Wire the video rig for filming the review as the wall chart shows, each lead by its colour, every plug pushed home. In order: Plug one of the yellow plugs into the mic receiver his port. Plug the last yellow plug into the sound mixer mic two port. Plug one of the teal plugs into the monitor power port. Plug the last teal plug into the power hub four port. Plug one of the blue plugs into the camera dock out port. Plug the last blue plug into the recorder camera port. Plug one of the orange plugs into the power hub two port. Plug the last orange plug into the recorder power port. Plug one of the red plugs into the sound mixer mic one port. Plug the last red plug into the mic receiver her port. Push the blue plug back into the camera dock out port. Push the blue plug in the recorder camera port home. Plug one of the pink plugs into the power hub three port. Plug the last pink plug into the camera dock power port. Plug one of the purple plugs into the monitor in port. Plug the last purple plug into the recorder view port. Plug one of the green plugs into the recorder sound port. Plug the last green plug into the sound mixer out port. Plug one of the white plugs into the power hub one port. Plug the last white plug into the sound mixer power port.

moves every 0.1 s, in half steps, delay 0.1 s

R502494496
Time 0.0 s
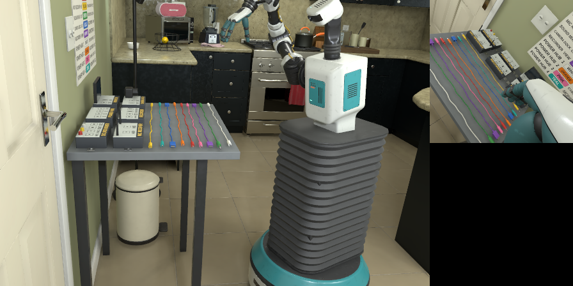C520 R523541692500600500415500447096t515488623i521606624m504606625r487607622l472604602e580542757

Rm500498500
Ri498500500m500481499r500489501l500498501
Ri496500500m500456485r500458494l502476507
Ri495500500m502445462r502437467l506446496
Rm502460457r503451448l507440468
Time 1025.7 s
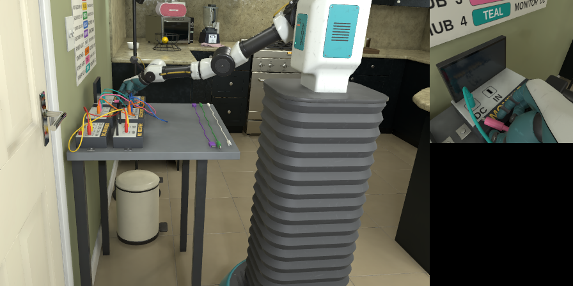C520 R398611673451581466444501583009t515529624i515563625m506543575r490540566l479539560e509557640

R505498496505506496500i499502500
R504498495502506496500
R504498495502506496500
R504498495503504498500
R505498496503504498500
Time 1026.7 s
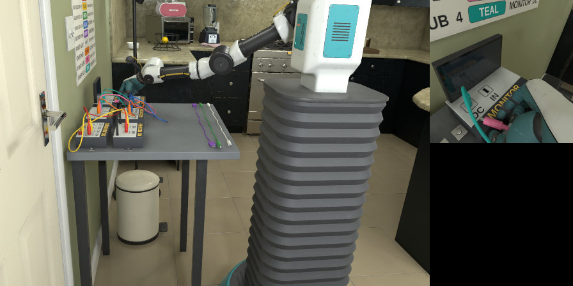C520 R398611673453584473450500586010t515529624i515564625m506543575r490540566l479539560e508556637

Rt500501500i499502501
hold
Rt500503500i500499500
Rt500505499i500495499m500500499
R503502498t501511497i502489497m500500497r500500498l500500498
R503502498t501515495i503484495r500500497l501500497
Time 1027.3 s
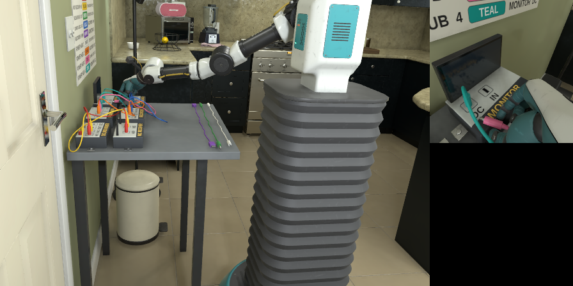C520 R398611673453584473450500587006t515532624i515563625m506543574r490540566l479539560e508556637

R503500498t499497501i499503501m500500501r500500501l500500501
R505500496t499495502i499505502l500500502
Rt499495502i499506502r500500502
hold
Ri499506501
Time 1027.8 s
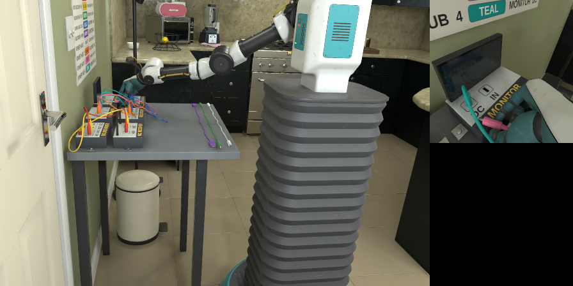C520 R398611673453584473450500587005t515531625i516559625m506543574r490540566l479539560e508556637

Ri499507501
Rt500508499i500498501
R505502496i500498501
R506502495t500508499i500497500
Rt500507498i500495498
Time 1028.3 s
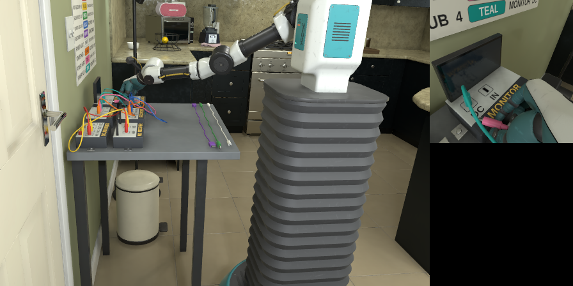C520 R398611673453584473450500587002t515534625i516558626m506543574r490540566l479539560e508556637

Rt501513496i502488496m500500497r500500497l500500498
Rt502519494i503483494l501500497
R505500496t502518494m500500497r500500497
R505496496m500500497r500500497l501501497
R503492498m500500497r500500497
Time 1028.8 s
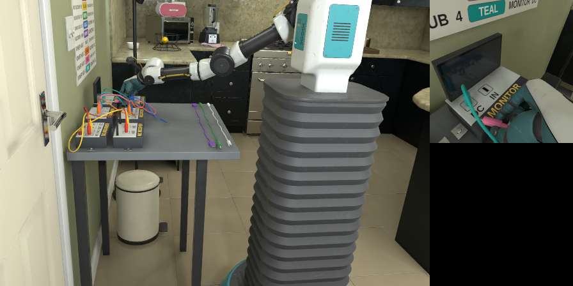C520 R398611672453584473450500587000t515536625i516558626m506544571r490540563l479539557e509557637

R503486498m500500497l500500498
R503478498t501516494i502485494m500500497r500500497l500500498
R505474496500500500500t501511496i502489496m500500497l500500498
R504472499t501509497i502492497m500500497r500501497l500501498
R504472499l500501498
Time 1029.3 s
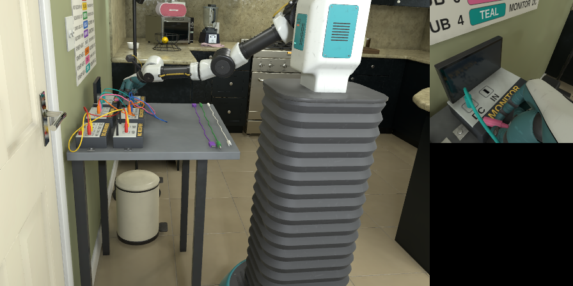C520 R398609672454584473450500587000t515536625i516558626m507544567r491540559l479540554e510559638

R502476499m500501498r499501499
R503484498m500501499r499502500
hold
hold
hold
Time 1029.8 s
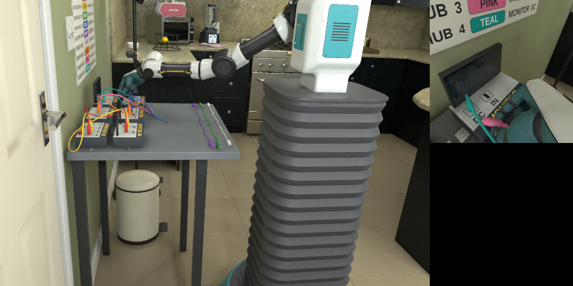C520 R398605672454584473450500587001t515536625i517558626m507545564r490542558l478541552e511560639

R504482502506496498500t501511497i501490497
R505468506512492496500t501512497i501489497r500500499
R506460511516490495500m500500499
R507462510516490495500r500501499
R507464510516490495500r500501499l500501499
R506466508516488495500
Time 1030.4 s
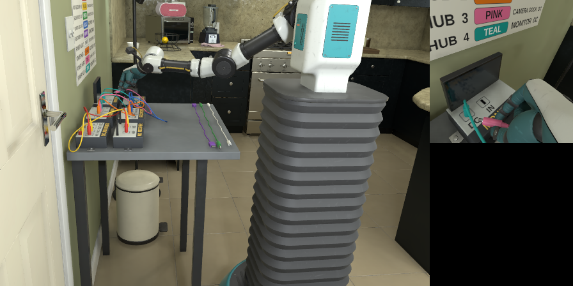C520 R399600674458588479445494583000t514536625i516558626m507545563r490543557l478541552e511559640

R506468508518488494500
R506470508520488493500
R506472505520488493500
R506476505520488493500
R506480505520488493500
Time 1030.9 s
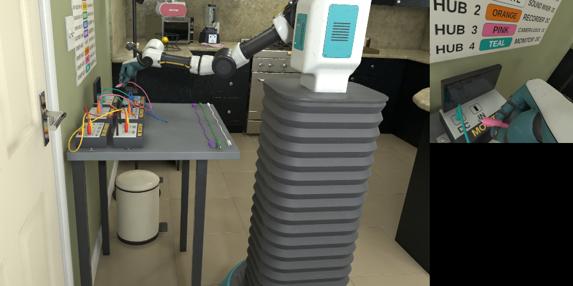C520 R400593677465593489436485575000t514536625i516558626m507545563r490543556l478542551e511559641

R506484505520486493500
R507486502520486493500
R507486502521486494500
R507486502521488494500
R507486502522486493500
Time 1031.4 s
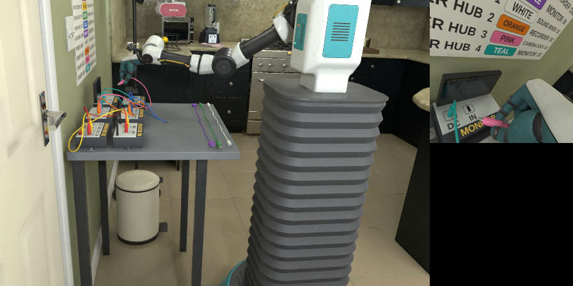C520 R401590679471596503426476563000t514536625i516558626m507545563r490543556l478542551e511559641

R507486502521486492500
R507488502521486492500
R508488504521488494500
R508488504521486494500
R508488504521486494500
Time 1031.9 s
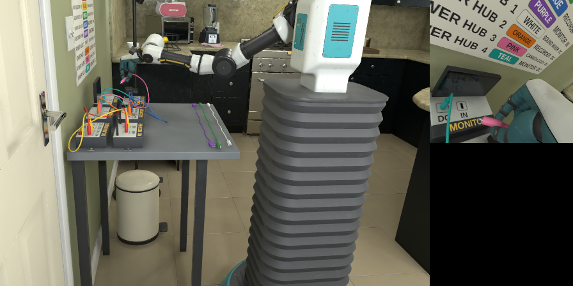C520 R403588681476596516419471551000t514536625i516558626m507545563r490543556l478542551e511560641

R507486502521486492500
R507488502521488492500
R507488502520488493500
R507490502521486494500
R508492501521486494500
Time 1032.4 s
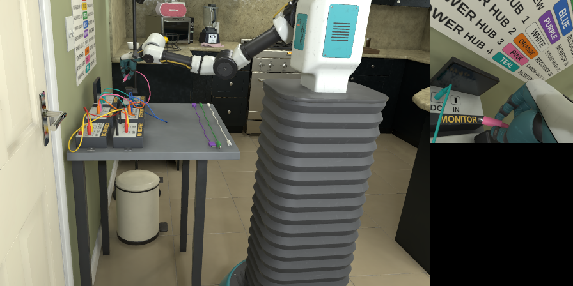C520 R404586683480593530412469536000t514536625i516558626m507545563r490543556l478542551e512561641

R508494501520488493500
R507494500520488493500
R504496499520488493500
R506498498518488494500
R507498500518488494500
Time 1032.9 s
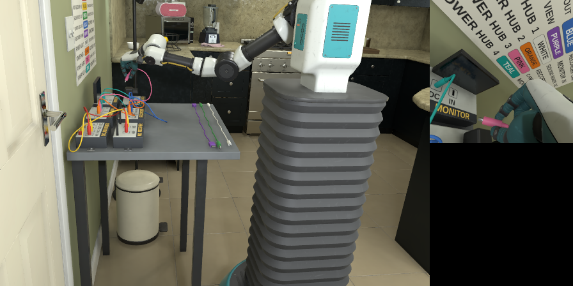C520 R405585684481588543407470520000t514536625i516558626m507545563r490543556l478542551e514562641

R507500500518488494500
R506502498518488494500
R506502498516488495500
R506500498516488495500
R508502497518490494500
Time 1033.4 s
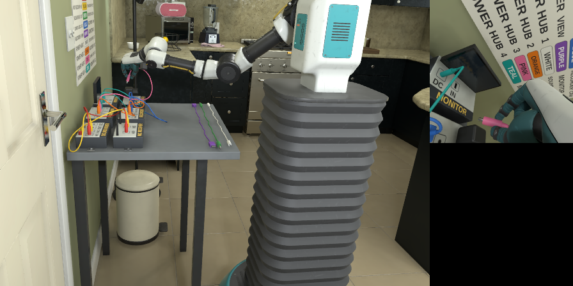C520 R406586684481582554404473506000t514536625i516558626m507545563r490543556l478542551e516564641

R508502497518490494500
R505504496518488494500
R506502498518488494500
R506504498518488494500
R506502498516490495500
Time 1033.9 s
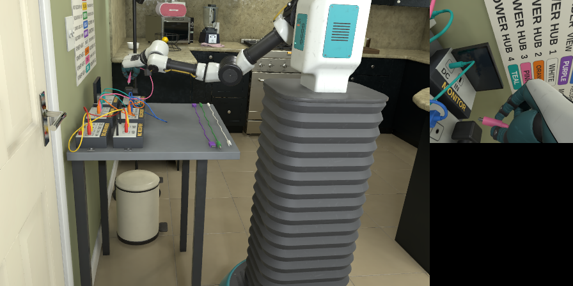C520 R407587685479574564403478493000t514536625i516558626m507545563r490543556l478542551e517567641

R506502498516490495500
R508502497518488494500
R508504497518488494500
R507508500518488494500
R507512500516490495500
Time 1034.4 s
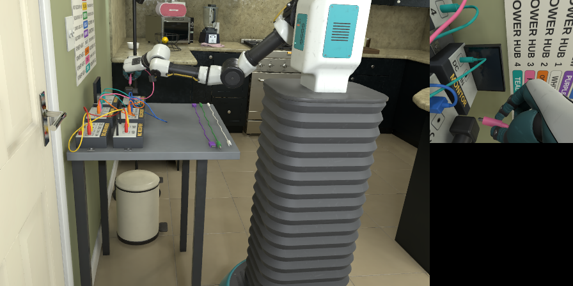C520 R408589685476565572403485481000t514536625i516558626m507545563r490543556l478542551e520569641

R508524497514492495500
R508536494509494496500
R506540495506496498500
R505538496
R504536495
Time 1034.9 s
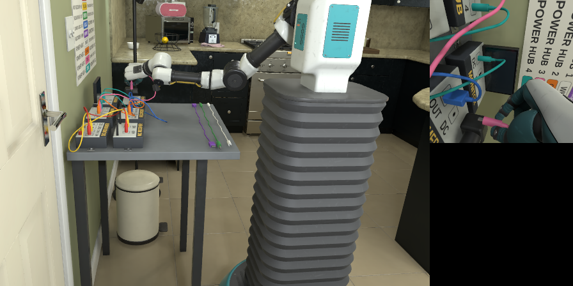C520 R409596684474558577404491473000t514536625i516558626m507545563r490543556l478542551e522571640

R505532494500498500500
R504518495
hold
hold
hold
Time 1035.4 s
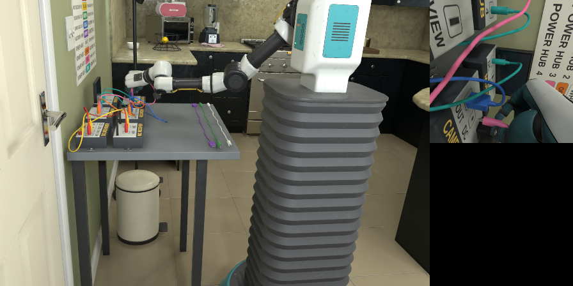C520 R409603684473558577404492472000t514536625i516558626m507545563r490543556l478542551e522572639

hold
hold
R503496500
hold
hold
hold
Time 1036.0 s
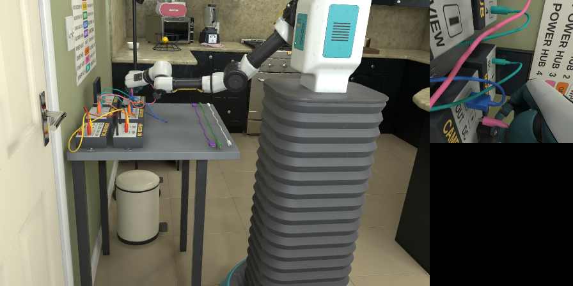C520 R409603684473558577404491472000t514536625i516558626m507545563r490543556l478542551e522572639

R503496498503502500500
R503498498504502502500
R502500496504500502500
R505500496504500502500
R505500496504500502500
R505500496504500502500
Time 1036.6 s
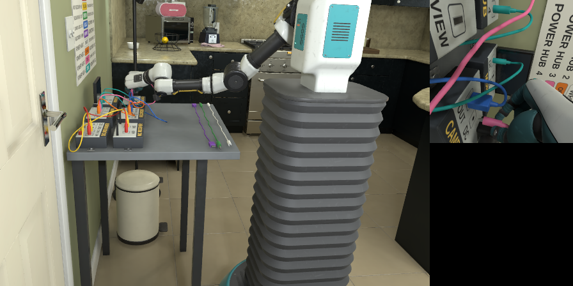C520 R409603684473555579404491473000t514536625i516558626m507545563r490543556l478542551e523572639

R503500498504500502500
R503500498504500502500
R503502498504500502500
R503504498
R503506498
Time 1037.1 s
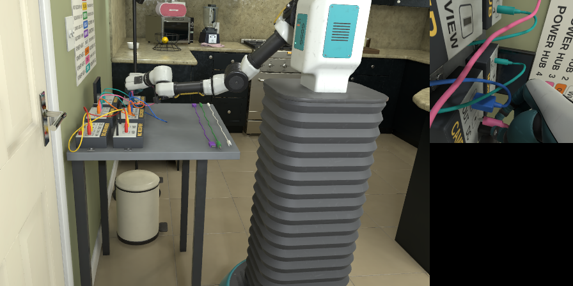C520 R409604684472552580404491473000t514536625i516558626m507545563r490543556l478542551e523572639

R503504498
R506504498
R506506498
R504508499t503513496i502486495
R504508499t503515495i502484494
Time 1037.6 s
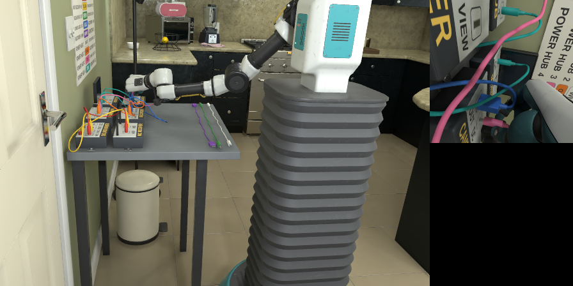C520 R409606683472552581404490473000t513537625i516559626m507545563r490543556l478542551e523573639

R504508499t504517494i503482493
R506506501t505520493i504480492
R503502500t505521492i504478491
R503498500t505522491i504477490
Ri502476489
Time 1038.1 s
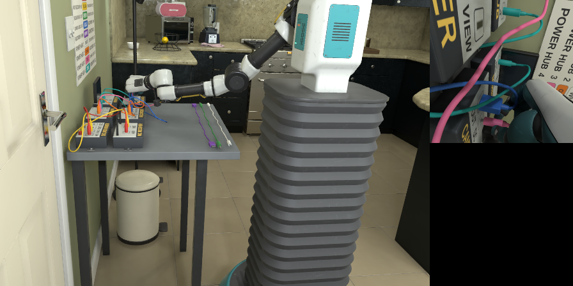C520 R409606683471552581404490472000t514538624i519558626m507545563r490543556l478542551e523572639

Ri504477490
hold
hold
hold
R503498500
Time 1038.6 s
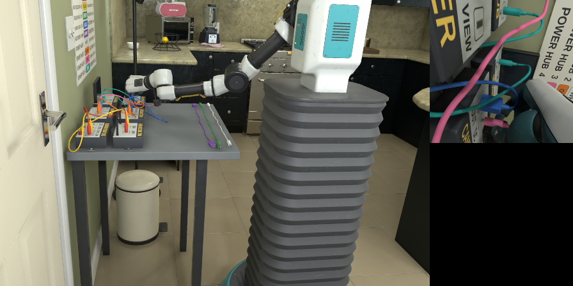C520 R409607683472552581404490473000t513537624i516558626m507545563r490543556l478542551e523573638

hold
hold
hold
Rt503511496i502488496
Rt500501500i500499500
Rt500498500i500502500
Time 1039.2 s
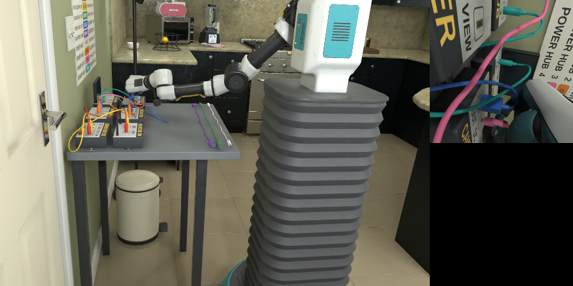C520 R409607683472552581404490473000t513536624i516558626m507545563r490543556l478542551e523572639

Rt500496500i499504500
Rt501495499i499505499m500500502r500499502l500499501
Rt502496499m500499505r500500504l501497503
Rt502498500i500501500m500499504r500499504l500499504
Ri500499500m500499506r500499503l500499503
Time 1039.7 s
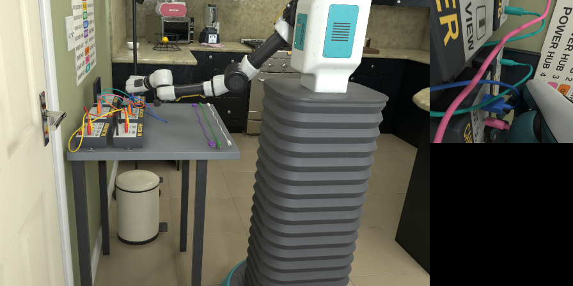C520 R409607684472552581404491473008t514531624i515564625m507544565r490542558l478541552e523572639

R503494498m500500505r500497504l500499505
Rm499500505r500498504
R503490500494500499500l501500504
R501484502484500495500m500500502r500500502l501500502
R500478503474498492500r500500502
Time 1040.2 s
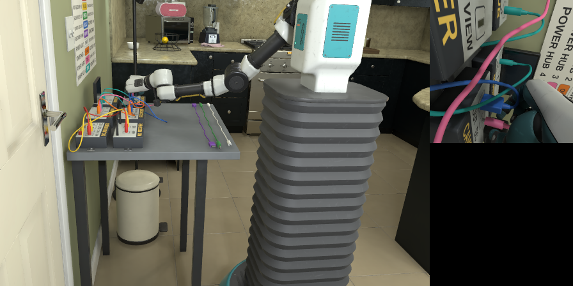C520 R409607684472553580404490473008t515531624i515563626m506543573r490540564l478539559e523573639

R500478500471498492500
R500480500468496491500
R501478502468496491500
R501480502475498494500
R502488499
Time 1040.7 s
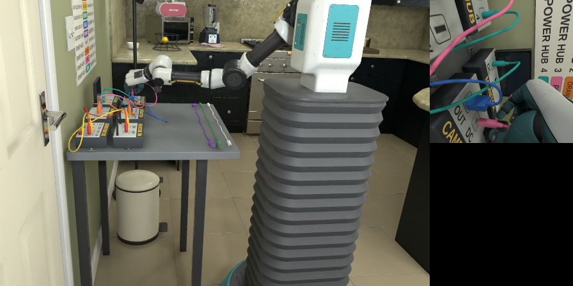C520 R409603684475572564404491473008t515531624i515563626m507543574r490540566l479539560e521570642

R500494497496500498500
hold
hold
R504496499t500505500i501495500
R506496501
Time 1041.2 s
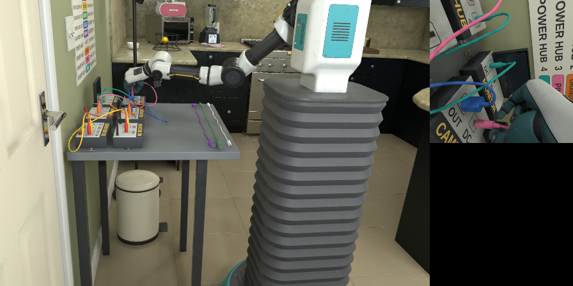C520 R409603684476576560404491473008t515531624i515563626m507543574r490540566l479539560e520568643

Rt500505500i501494500
Rt500505500i500495500
Rt500504500i500495500
Rt500501500
Rt501508497i502491496m500500499r500501499l500500499
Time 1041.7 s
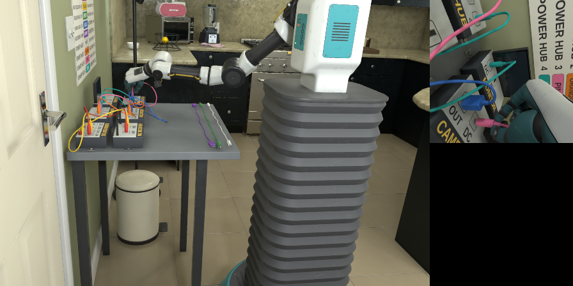C520 R409603684476576560404491473000t515537625i516556626m507543574r490540566l479539560e520568643

R502496499t502517493i503483492m500500497r500500497l500500497
Rt503525490i505477489l501500497
Ri504477490m500500497r500500497
Rm500500497r500500497l501501497
Rm500500497r500500497
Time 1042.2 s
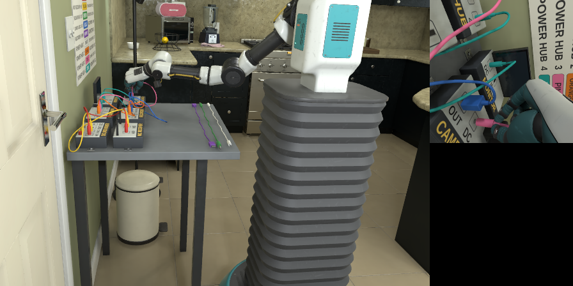C520 R409603684476576560404491473000t515539624i516554625m507543571r490540563l479539557e520568643

Rm500500497r500500497l500500498
R503500498m500500497r500500497l500500498
R505506496
R506512495m500500497r500501498l500501498
R506516495
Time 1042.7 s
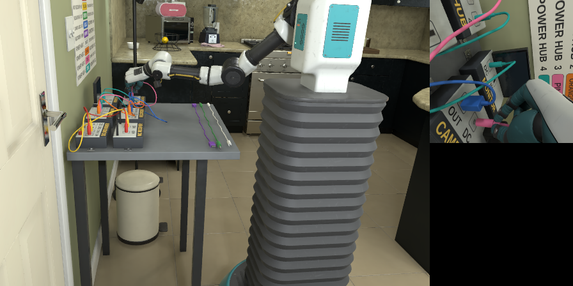C520 R409603684476576560404490473000t515539624i517554626m507544566r490540559l479540553e520568643

R506516498
Rm500501499r499501499l500501499
hold
hold
Rm500501499r500502499
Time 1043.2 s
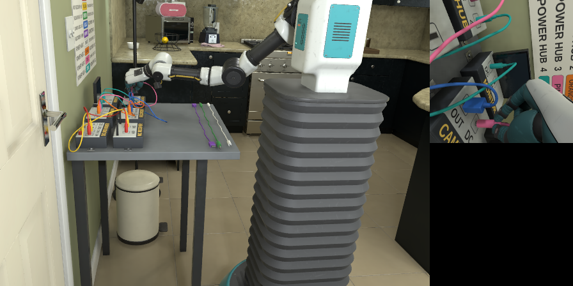C520 R409603683475576560404490473000t514539624i517555626m507544563r490541557l478541551e520569643

hold
R508514501
R508518501
R510520503
R511524504
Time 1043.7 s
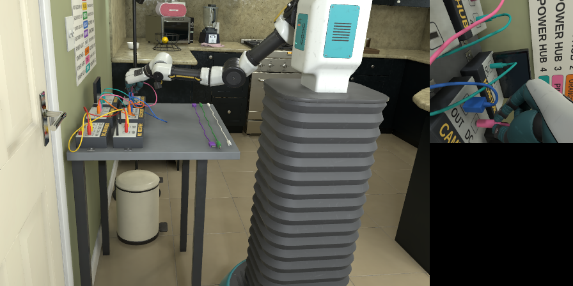C520 R409603684474576560404489473000t513540624i517555626m507545562r490543556l478541551e521569643

R511524504
hold
hold
hold
hold
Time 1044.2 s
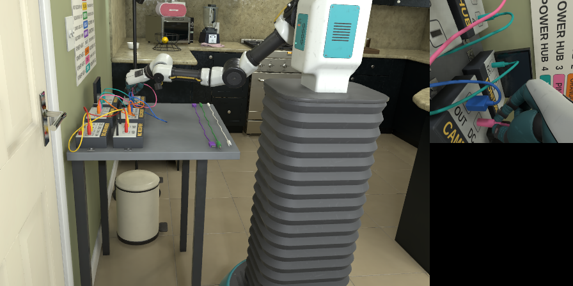C520 R409604684474576560404489473000t514540624i517555626m507545562r490543556l478541551e521569643

hold
hold
R506512501
R506508501
R504504499
R504500499
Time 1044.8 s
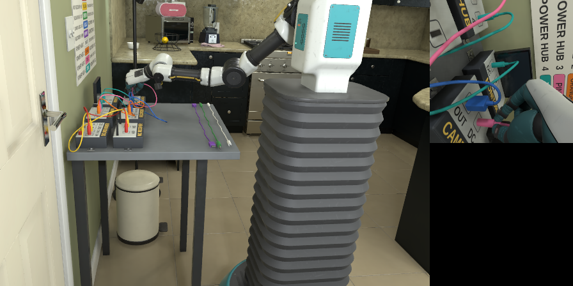C520 R409604684475576560404490473000t514540624i517555626m507545562r490543556l478541551e521569643

R504500499
hold
hold
Rt503519492i503479490m500499501
Rt502506497i501493496m500499505r500498503l500499501
Rt501491500i499508499m500499508r500499505l501498506
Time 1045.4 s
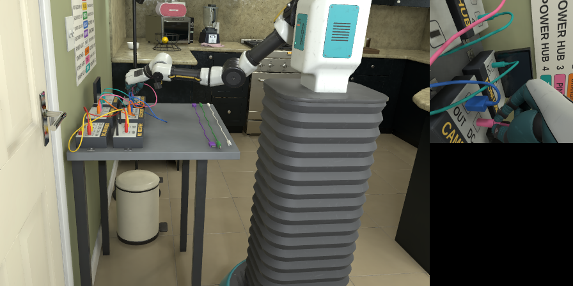C520 R409604684475576560404490473000t514539624i517555626m507545563r490543556l478541551e521569643

Rt501486501i499514500m500499509r500498506l501498507
R504498499t501484501i498515500
Rt500491500r500500502l500500504
Rt500497500i499502500m499500502r500500502l500500502
Rr500500502
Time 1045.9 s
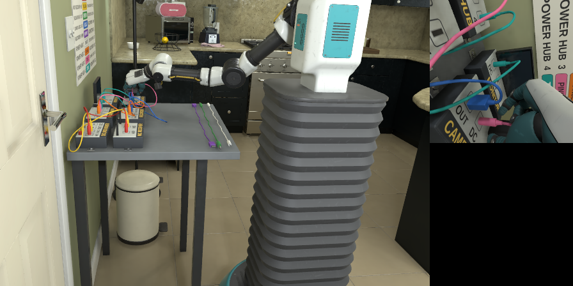C520 R410605684476577560404491473019t515524624i515571625m507543573r490541563l479539559e521569643

Rt500501500m500500501r500500502
Rr500500502
R505486494i500499500
R508472484
R512456473
R516444465
R517430462
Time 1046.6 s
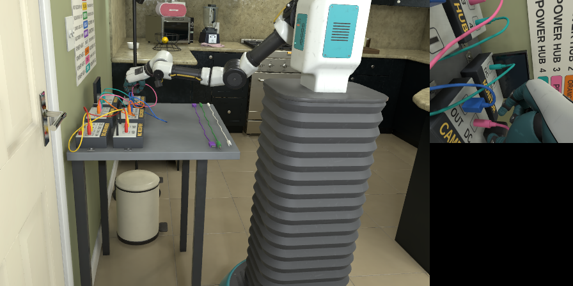C520 R410601682476576560404491473017t515524624i515570625m507543574r490541566l479539560e522570643

R516416465
R528416477502502499500
R554430492503506498500
R577458502503508498500
R582480506504510499500
